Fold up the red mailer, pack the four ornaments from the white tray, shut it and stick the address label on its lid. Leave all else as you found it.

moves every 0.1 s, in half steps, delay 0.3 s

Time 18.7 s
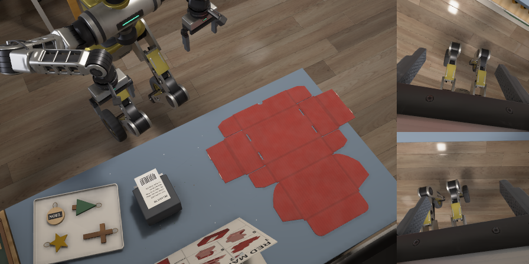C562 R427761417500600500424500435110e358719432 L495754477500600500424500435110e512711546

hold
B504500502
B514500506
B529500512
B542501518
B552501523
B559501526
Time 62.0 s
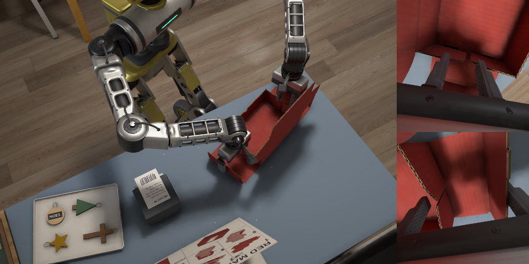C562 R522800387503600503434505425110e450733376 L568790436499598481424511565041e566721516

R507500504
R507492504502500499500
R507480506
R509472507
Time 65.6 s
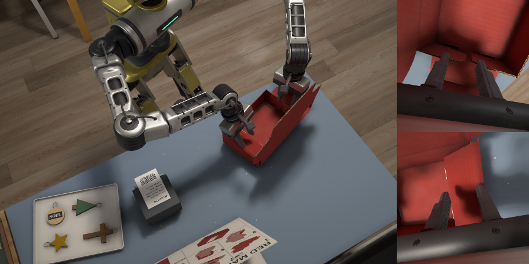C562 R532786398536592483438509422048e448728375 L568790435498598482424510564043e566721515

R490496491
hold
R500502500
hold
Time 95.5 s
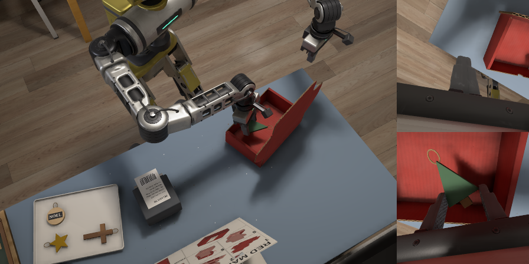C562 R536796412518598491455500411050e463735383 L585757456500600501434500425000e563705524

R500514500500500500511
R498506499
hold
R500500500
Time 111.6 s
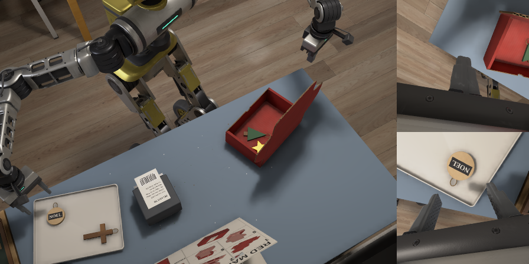C562 R368788345517598487440500420072e352739424 L585757456500600501434500425000e563705524

R516552488500496500500
R508542494
R504530499
R502520501
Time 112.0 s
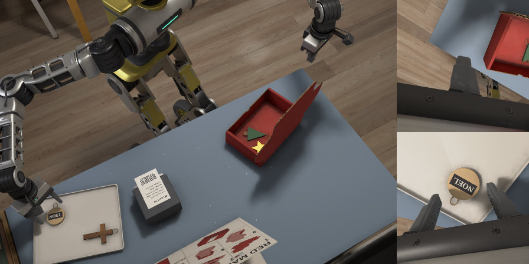C562 R374799340517598488443500418072e353740419 L585757456500600501434500425000e563705524

R500510500
hold
R500502500
R500502500500500500460
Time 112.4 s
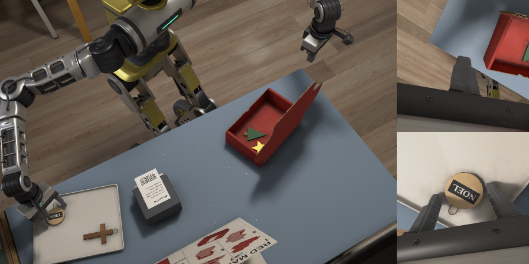C562 R375805340517598488443500418072e354741417 L585757456500600501434500425000e563705524

R500500500500500500460
R500500500500500500460
R500500500500500500490
R500500500500500500490
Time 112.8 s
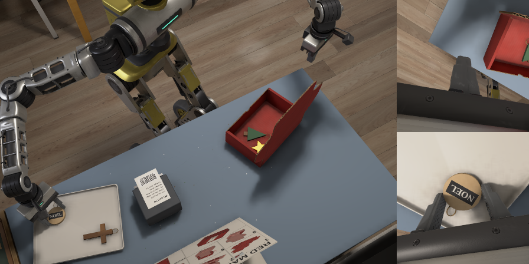C562 R375805340517598488443500418056e354741417 L585757456500600501434500425000e563705524

R500500500500500500490
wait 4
R500476500
R501450502e497494503
R512424508e496494507
R529412514500502500500e495490509
R557426528e495490509
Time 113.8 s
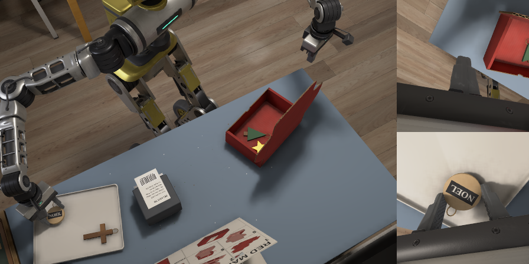C562 R375802340517598488443500418055e354741417 L585757456500600501434500425000e563705524

R582454541502502501500e494492513
R597478547e498500506
R601492549501502498500
R600498550501502498500
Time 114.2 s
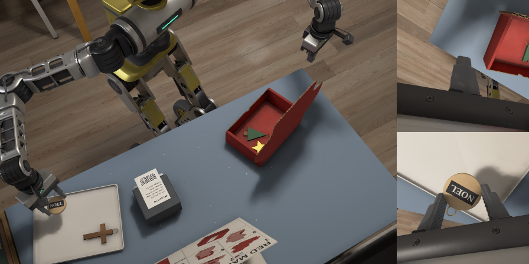C562 R383786344517598488442499418055e353739419 L585757456500600501434500425000e563705524

R602498553502502499500
R602496551501502498500e512500472
R603496549501504498500
R601496549
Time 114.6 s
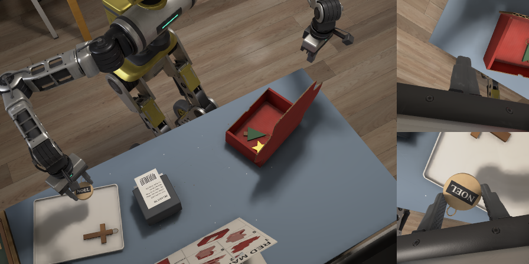C562 R405784355516598487441499419055e353738420 L585757456500600501434500425000e564705524

R600496550
R600496550500502500500
R600496550e547490426
R600496550502502499500e559490421
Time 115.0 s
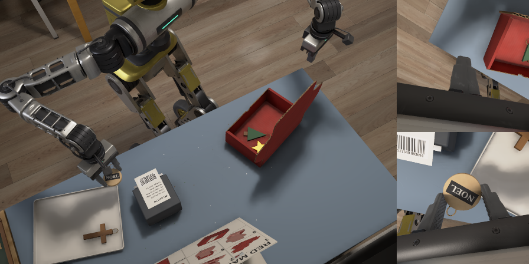C562 R426783365516598487439500421055e356737412 L585757456500600501434500425000e563705524

R598496550502504499500e574486419
R601496549
R601496549500502500500
R600496550500502500500
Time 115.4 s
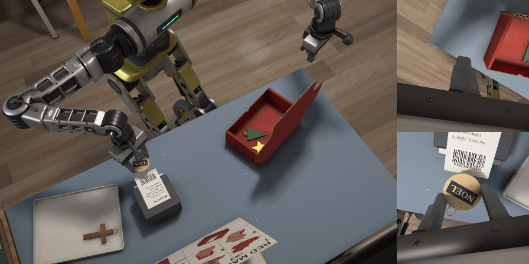C562 R448782376516598487438500422055e366734397 L585757456500600501434500425000e563705524

R600494550501504498500
R600494550e625480452
R599496548501502498500e627474467
R599496548500502500500e629478477
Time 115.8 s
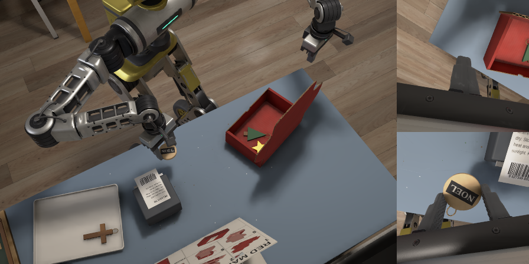C562 R469781387515598487436499423055e388730379 L585757456500600501434500425000e563705524

R600494550500502500500e631484491
R600494550501502498500
R600496550501502498500
R600496550
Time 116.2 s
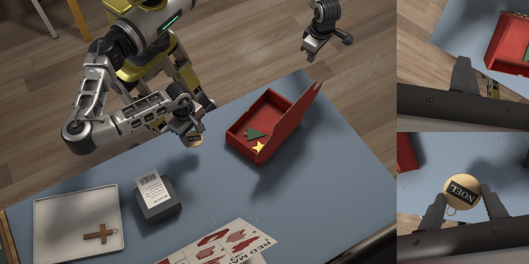C562 R494780399515598486434499424055e422725371 L585757456500600501434500425000e563705524

R600496550
R601496549
R601496549
R601496549e595492555
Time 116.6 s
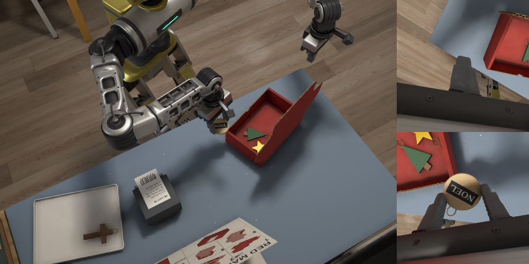C562 R512779408515598487434500425055e442724374 L585757456500600501434500425000e563705524

R599496548
R599502548
R595518547
R575548537
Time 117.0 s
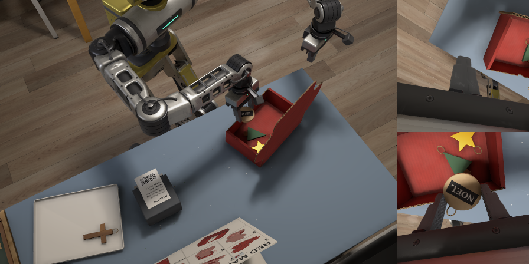C562 R536778420515598487434500425055e469723387 L585757456500600501434500425000e563705524

R549578526
R523594513e521544522
R505590504
R498572499
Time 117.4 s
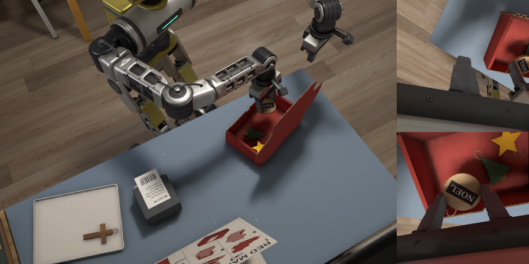C562 R551785429515598487434500425055e480726398 L585757456500600501434500425000e563705524

R496552501500500500500
R498530499
R499514498500500500511
R499506498
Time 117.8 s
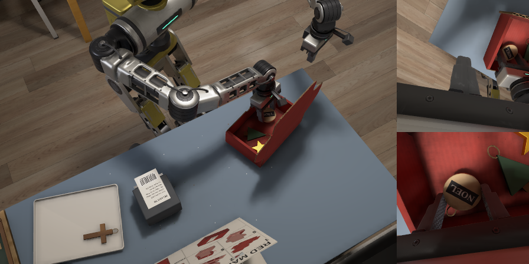C562 R553802430515598487434500425055e483735402 L585757456500600501434500425000e563705524

hold
R500500500
hold
hold
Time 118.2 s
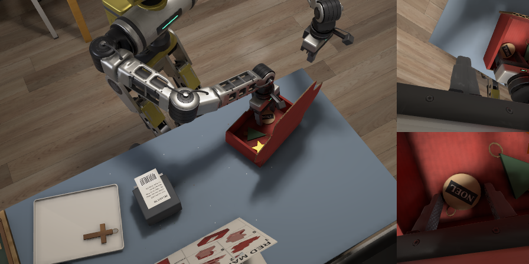C562 R553805430515598487434500425066e483738402 L585757456500600501434500425000e563705524

R499472502
R496444505
R493416504
R485404502e489442487
R466410487
R444428470
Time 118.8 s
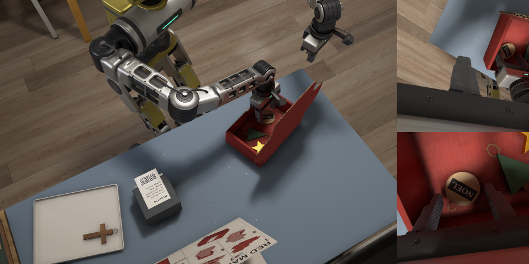C562 R552800430515598487434500425066e483735401 L585757456500600501434500425000e563705524

R426460453
R416486444
R411502438
R411506438499498502500e409496440
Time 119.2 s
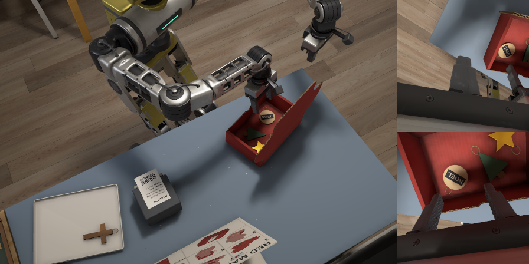C562 R543780427516598486434500425066e473724391 L585757456500600501434500425000e563705524

R411506438
R411506438500498500500
R409508438500498500500
R409508438499496502500
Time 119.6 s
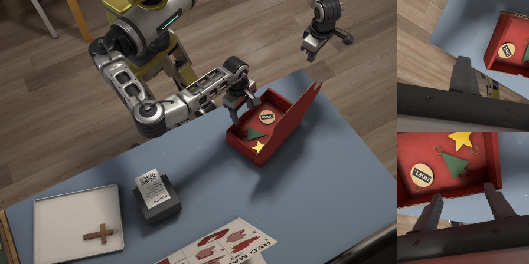C562 R525780414516598486434500425066e454723378 L585757456500600501434500425000e563705524

R411506438
R413506439501498502506
R411506438e385508497
R411504438500498500500e381504509
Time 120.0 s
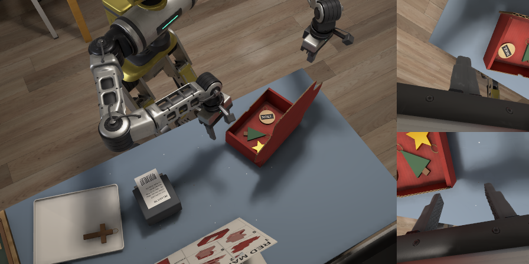C562 R508781402517598486436500423066e437725372 L585757456500600501434500425000e563705524

R411504438e385508518
R413504439499498502500
R414504437499496502500
R411506438
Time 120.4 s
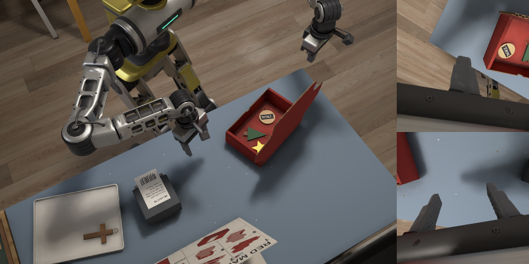C562 R487782387517598487437501422072e405728373 L585757456500600501434500425000e563706524

R411506438
R411504438500498500500
R413504439
R413504439499498502500
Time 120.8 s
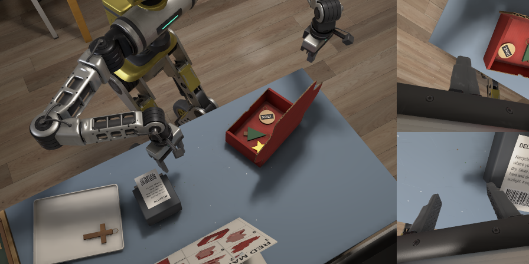C562 R470783376517598488439500421072e389730379 L585757456500600501434500425000e563705524

R413504439499498502500
R411504438499496502500e459510545
R411504438e464514540
R413506439498498499500
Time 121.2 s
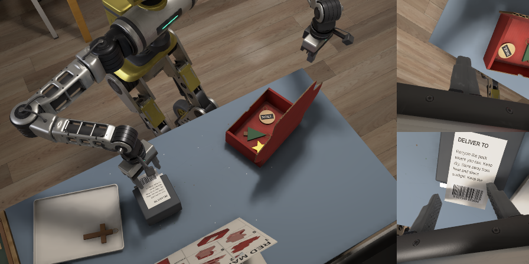C562 R451784362517598488440501420072e373733390 L585757456500600501434500425000e563705524

R413506439498498499500
R413504439
R415504439499498502500
R422504443
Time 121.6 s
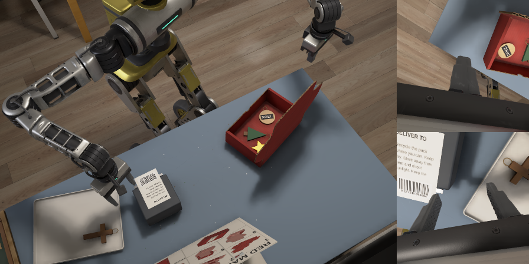C562 R430785348517598488442500419072e364735400 L585757456500600501434500425000e563705524

R436504455500498500500
R451502466
R474500480
R493500494
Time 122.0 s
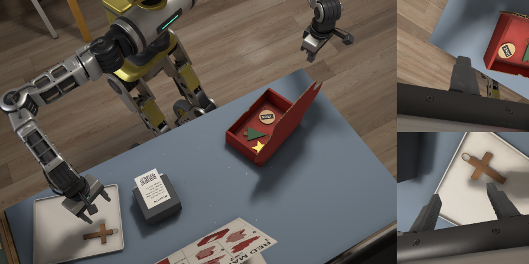C562 R412786335517598489443500418072e362734401 L585757456500600501434500425000e563705524

R500500500
hold
hold
R503500497
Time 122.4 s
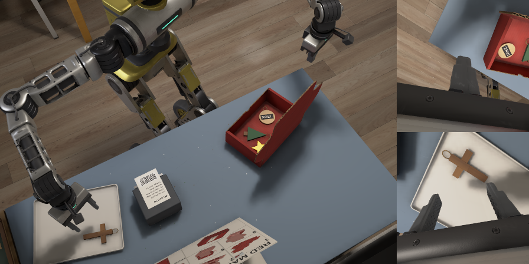C562 R408786332517598489443501418072e363734401 L585757456500600501434500425000e563705524

R504500493
hold
R501500498
hold
hold
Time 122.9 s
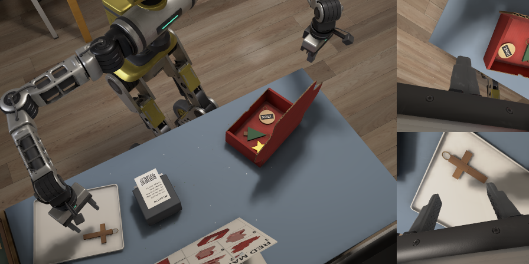C562 R408786331517598488443500418072e363734400 L585757456500600501434500425000e563705524

R510516492500500500489
R521534485
R528548481
R530554481
R525554486
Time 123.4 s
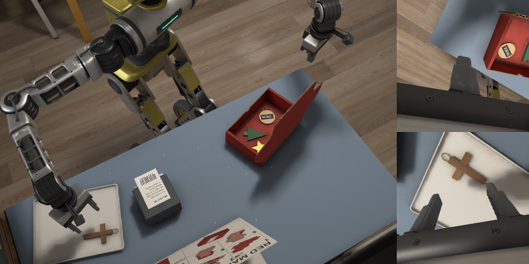C562 R409788330517598489443500418061e365734398 L585757456500600501434500425000e563705524

R515550492
R507542496
R503530497
R501518498
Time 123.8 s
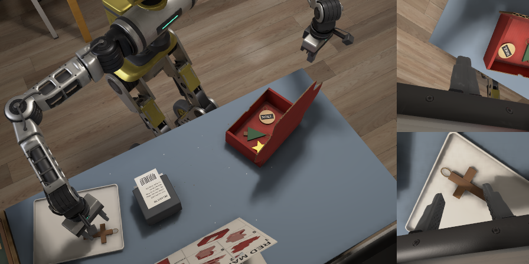C562 R415799326517598489443501418061e369733393 L585757456500600501434500425000e563705524

R500510500
hold
hold
R500500500500500500460
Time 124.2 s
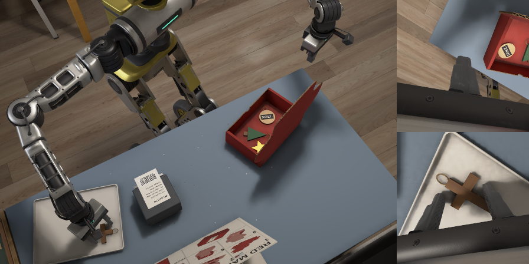C562 R416805326517598489443500418061e370733392 L585757456500600501434500425000e563705524

R500500500500500500460
R500500500500500500460
R500500500500500500490
R500500500500500500490
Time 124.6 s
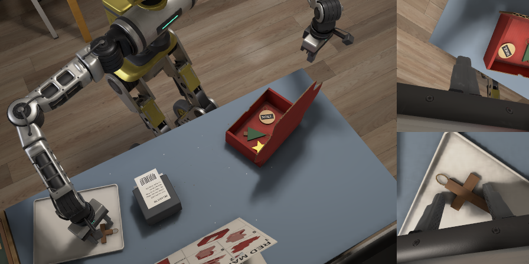C562 R416805326517598489443500418049e370733392 L585757456500600501434500425000e563705524

R500500500500500500490
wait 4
R500478500
R502450501e493506511
R512424508e491508510
R528412518
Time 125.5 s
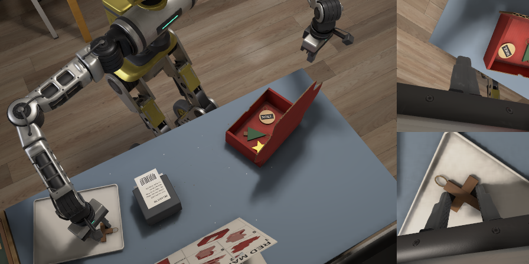C562 R416805326517598489443500418040e370733392 L585757456500600501434500425000e563705524

R553428535499502502500
R575454550499504502500
R590476558
R593490561502502499500
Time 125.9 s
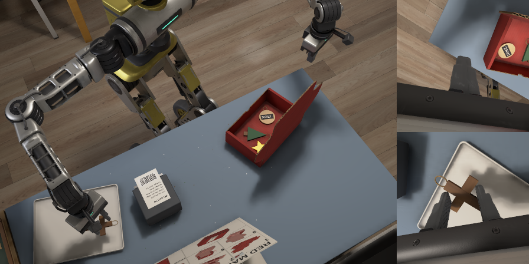C562 R422787330517598488443500418040e369734394 L585757456500600501434500425000e563705524

R595496563502502499500
R595496562
R593496561500502500500
R593496563500504500500
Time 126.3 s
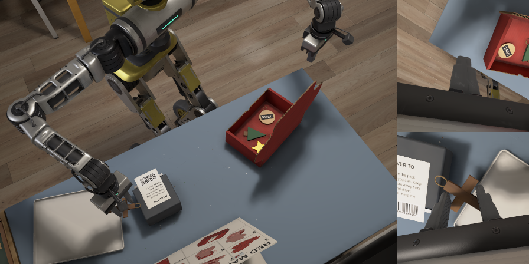C562 R441784343516598488441500419040e373733390 L585757456500600501434500425000e563705524

R593496563501504498500
R593494561e565486460 Le501500498
R593496561500502500500
R593494561500504500500
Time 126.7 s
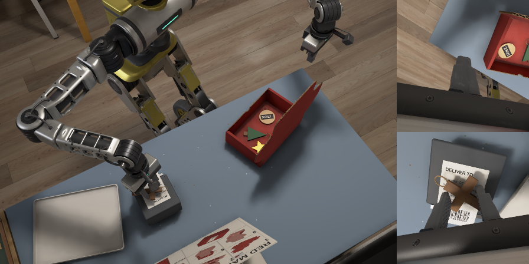C562 R459783354516598487439499421040e380732384 L585757456500600501434500425000e563705524

R593496563
R593494561501502498500
R595494562501502498500e599484480
R593496561500504500500e608484486
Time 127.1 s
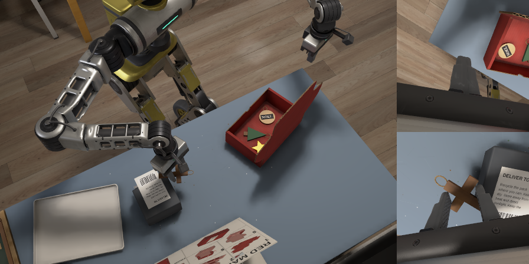C562 R481782369516598487437499422040e401728374 L585757456500600501434500425000e563705524

R593494561e607484494
R593496561501502498500
R593496561501502498500
R593494563
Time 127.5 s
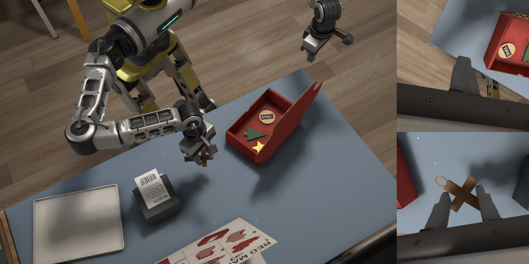C562 R499781381515598486436499424040e417726371 L585757456500600501434500425000e563705524

R593494563500502500500
R593494561500504500500e605488539
R593494561
R593494561
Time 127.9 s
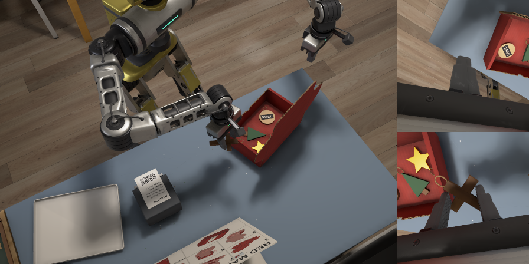C562 R522780396515598486434500425040e447724375 L585757456500600501434500425000e563705524

R593496561
R593496561
R593504561e581502576
R590518556
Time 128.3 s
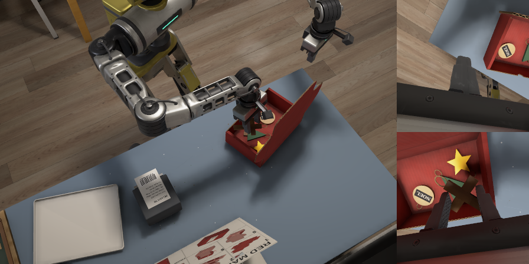C562 R539779407514598486433499426040e463723383 L585757456500600501434500425000e563705524

R576548540
R556578522
R536592506
R519590497
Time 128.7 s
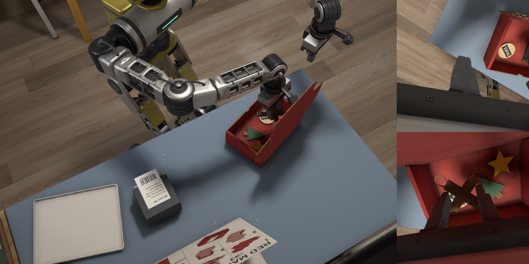C562 R558781420514598486433499426040e481724400 L585757456500600501434500425000e563705524

R510572492
R505552495
R503530497
R502514499501500498511
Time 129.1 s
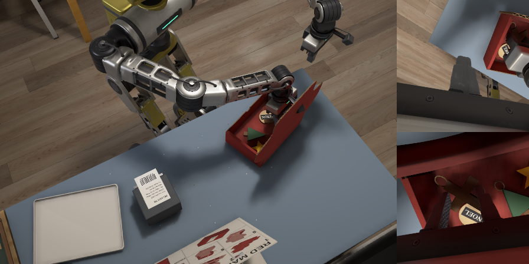C562 R566801421515598486433500426040e488737410 L585757456500600501434500425000e563705524

R501506498
hold
hold
hold
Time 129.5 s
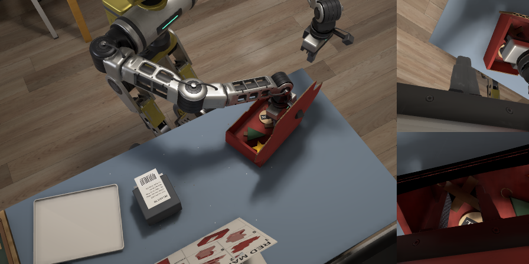C562 R566805421516598486433500425051e488740411 L585757456500600501434500425000e563705524

hold
R498472501e500480494
R495444505e501460490
R492418506
R489406503
R477404492499498502500
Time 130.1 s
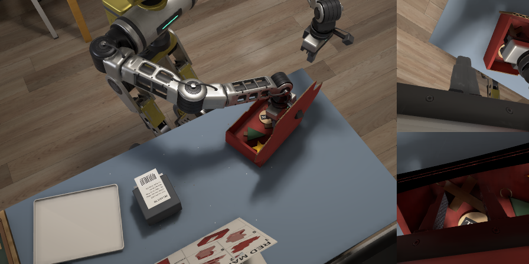C562 R566804421516598486433500425051e488738410 L585757456500600501434500425000e563705524

R465414478499494502500
R459438468500482500500
R457460461501470498500
R455476459500464500500e449484444
